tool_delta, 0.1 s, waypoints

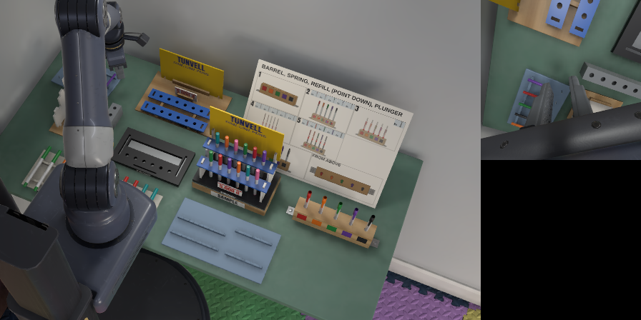R -275 1551 1194, 4 100 1, 25 0 -97, 24. Base. Camera 1689, 3 86 51, 100 -4 0

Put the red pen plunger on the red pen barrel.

R449452546502496434500 B501500500
